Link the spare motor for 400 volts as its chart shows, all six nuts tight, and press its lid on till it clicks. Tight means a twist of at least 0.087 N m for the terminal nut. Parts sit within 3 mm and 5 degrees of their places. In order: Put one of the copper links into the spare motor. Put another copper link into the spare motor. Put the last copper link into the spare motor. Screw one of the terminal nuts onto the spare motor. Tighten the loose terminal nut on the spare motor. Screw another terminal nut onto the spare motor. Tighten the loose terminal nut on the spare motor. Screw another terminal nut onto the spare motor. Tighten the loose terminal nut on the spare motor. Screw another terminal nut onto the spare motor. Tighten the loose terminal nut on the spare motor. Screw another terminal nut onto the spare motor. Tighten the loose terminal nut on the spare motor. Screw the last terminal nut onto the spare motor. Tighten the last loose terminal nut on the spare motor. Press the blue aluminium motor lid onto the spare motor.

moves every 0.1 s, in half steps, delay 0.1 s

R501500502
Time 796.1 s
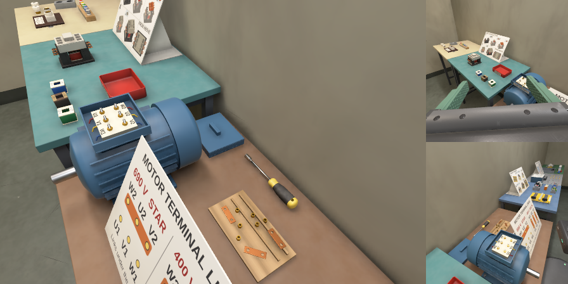C545 R371533307522524594597486481110e429465238

B504503500
B514511500
B525521500
B531526501
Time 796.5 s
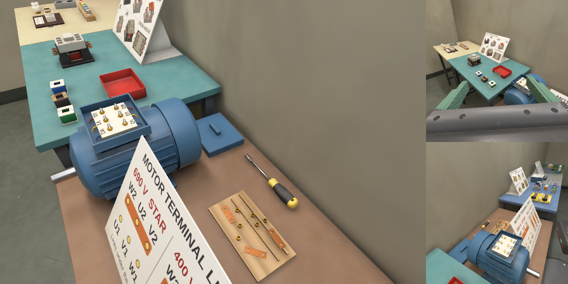C545 R372533313522524595597486481110e430465245

B529523501
B519515500
R501498492
hold
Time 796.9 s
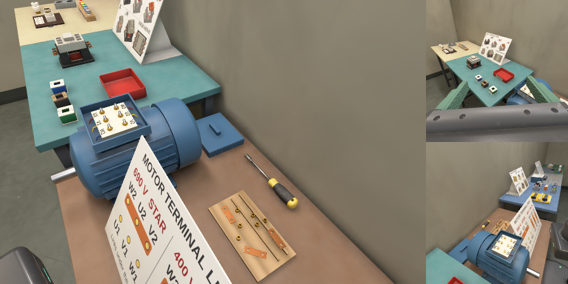C545 R373533326522524594597486481110e431465256

hold
hold
hold
hold
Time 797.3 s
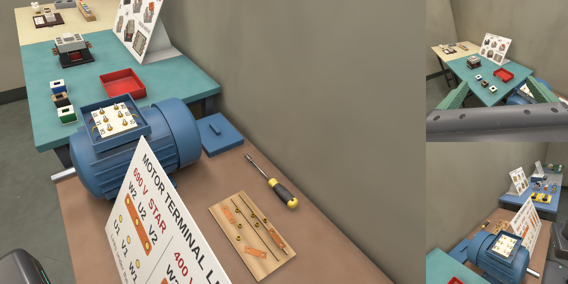C545 R372533325522524594597486481110e430465256

hold
R509504505499504498500
R517508509497506500497
R521510511497508500500
R524510511496510498500
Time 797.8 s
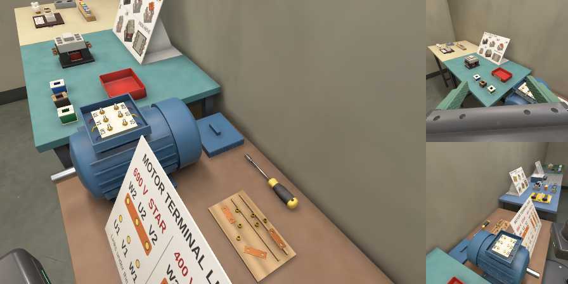C545 R374534326525525593596485478110e430465255

R538516519493516498500
R555524525490524497486
R584536533488536497500
R607542536486544498491
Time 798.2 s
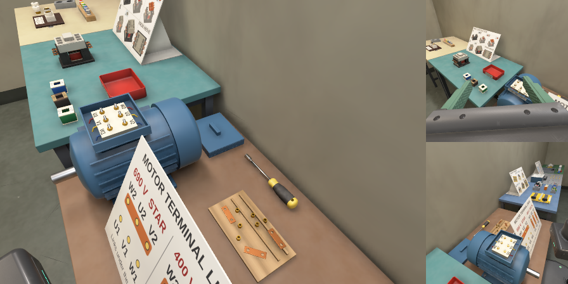C545 R384539331539530587592482465093e426464254

R620542533484550500500
R623538528486554501491
R624534522488558504500
R626530518491558507491
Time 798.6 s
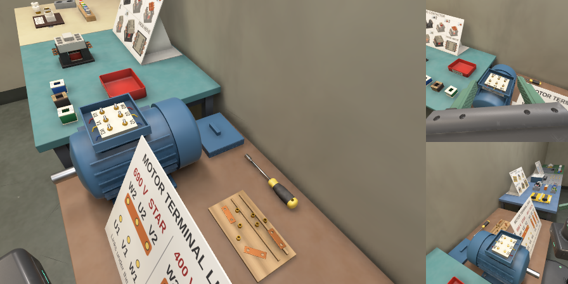C545 R409547338568538563573477436075e417464256

R626526515492560509500
R627522512496560511491
R624518515500560513500
R622518516501560514491
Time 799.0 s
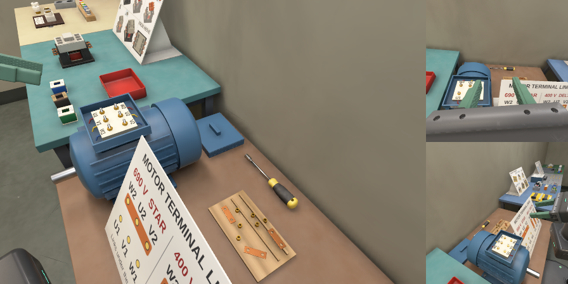C545 R436553342584547526540477411057e410464266

R619522516504558518500
R618528514508556519492
R614538510510554523500
R609548506511552524491
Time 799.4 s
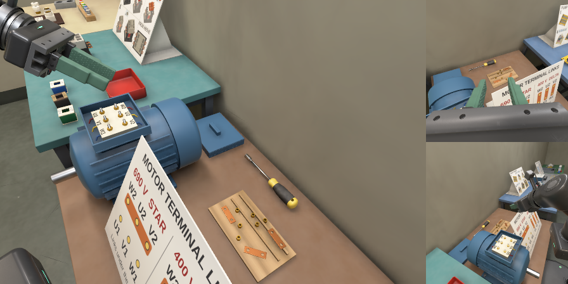C545 R462558345581559492502483401040e413466282

R602562504515550529500
R596572499517548532493
R588582495520546532500
R579590491523546533500
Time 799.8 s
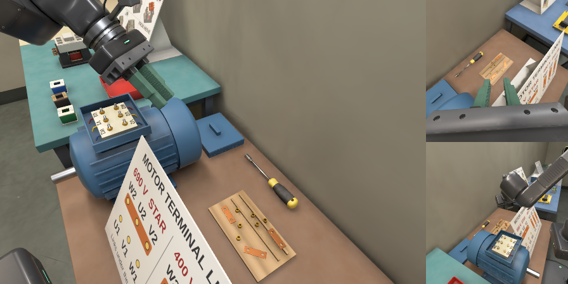C545 R483573346558577473469490405024e424472297

R571598490526544533500
R563602489527542532500
R557606488531542529500
R551608488532542528500
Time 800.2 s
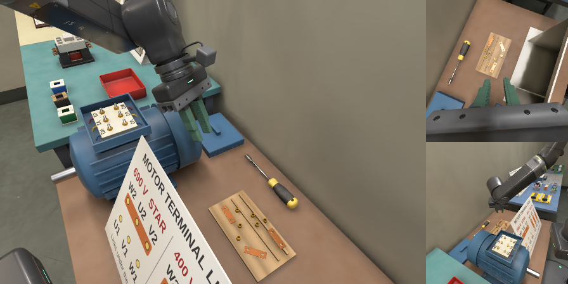C545 R498595344528593474441495419024e441480307

R546610484531542524500
R540610484529540521500
R533608484525536516500
R528604483521532511500
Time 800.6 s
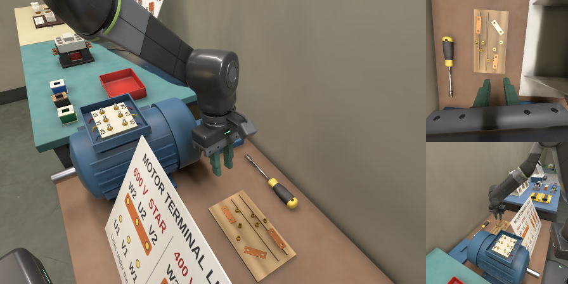C545 R508619341505599491420498440024e459491313

R516588485515522506500
R507566489510512503500
R501540494504506499500
R499520496
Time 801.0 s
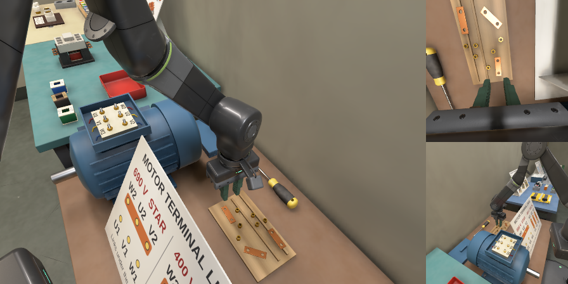C545 R511636339500600500412500452024e469499316

R499510498500500500500
R499508498
R499504498
hold
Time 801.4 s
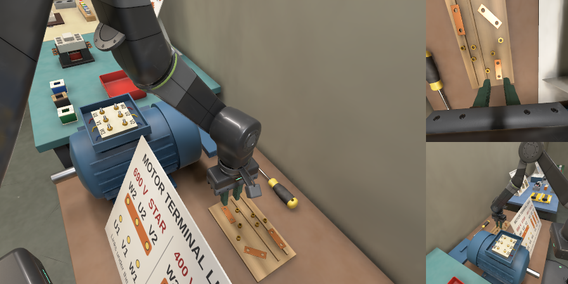C545 R511639339500600500412500453024e469500317

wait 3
R496498498
hold
R499498498
hold
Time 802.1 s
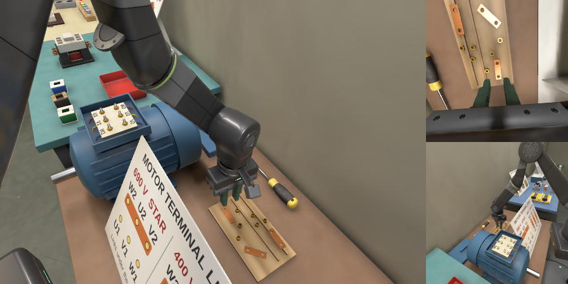C545 R511639339500600500412500453024e469500317

hold
R497508500
R494518502500500500497
R494524502
R494526502
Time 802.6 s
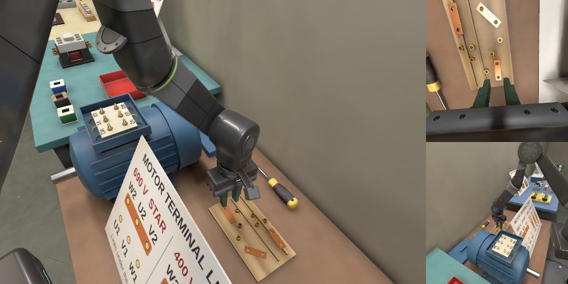C545 R511642339500600500412500453024e470502319

R494526502
R495524504
R496524501
R497526500
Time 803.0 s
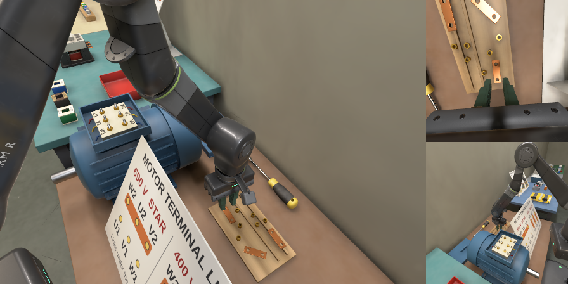C545 R510647340500600500412500453021e472507322

R500526500
R499526498
R499520498
R499512498
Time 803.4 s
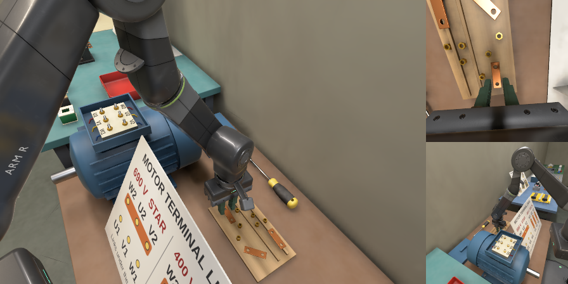C545 R510653340500600500412500453021e474510324

hold
hold
R499500498
R499498498500500500479
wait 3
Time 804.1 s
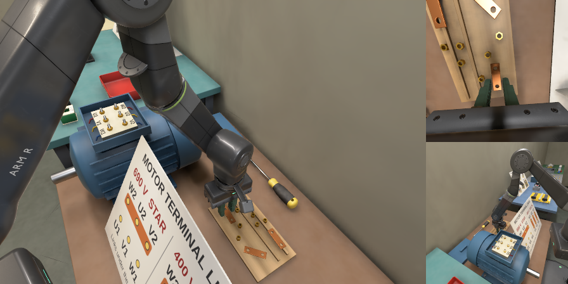C545 R510654340500600500412500453021e474511324

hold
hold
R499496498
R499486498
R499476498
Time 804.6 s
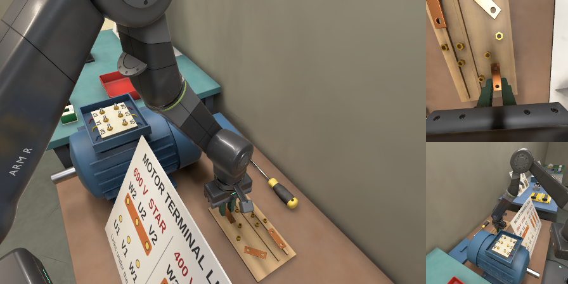C545 R510653340500600500412500453015e474510324

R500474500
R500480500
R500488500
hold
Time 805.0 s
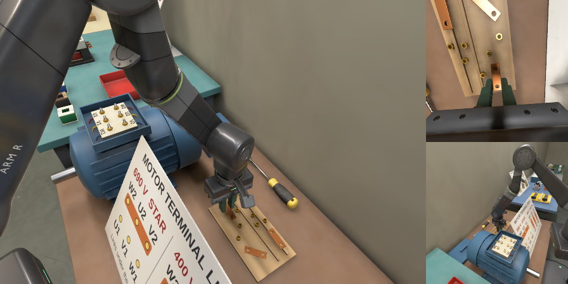C545 R510649340500600500412500453016e472507322

hold
hold
R494480502500498500500
R489456509500496500500
